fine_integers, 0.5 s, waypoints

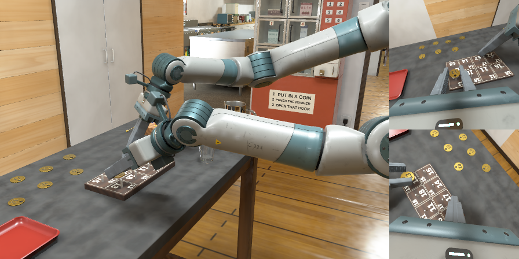R 804 -391 31, 46 2 -89, 5 -100 0, 0. L 844 -245 58, 51 -63 -59, -78 -63 0, 34. Camera 901 536 415, -28 -91 -32, -96 29 1
80405,-39142,3111,-30380,-828,-7445,0,84390,-24500,5849,22508,-10750,11502,3380

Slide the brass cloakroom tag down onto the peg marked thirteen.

80364,-39078,2643,-30382,-828,-7462,41,84467,-24496,5457,22494,-10777,11476,2202
